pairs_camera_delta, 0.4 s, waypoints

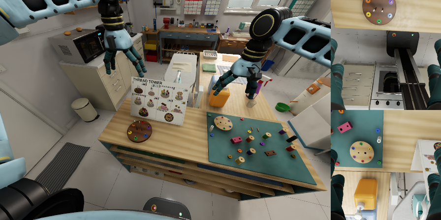R 274 -75 451, 0 68 73, -99 -12 12, 112, tips 19 -66 131, 19 66 131, -19 66 131, -19 -66 131. L -152 -155 429, 0 68 73, 99 13 -12, 112, tips 19 66 131, 19 -66 131, -19 -66 131, -19 66 131. Base. Head 10 47. Camera 688, 0 -67 -74

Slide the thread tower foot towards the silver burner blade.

R: position x=-2 y=+2 z=-7 rotation rx=+0.3 ry=+0.1 rz=-0.1 | L: position x=-2 y=+3 z=-7 rotation rx=+0.2 ry=+0.1 rz=-0.1 | base forward=+16 left=+5 turn_left=+3.5
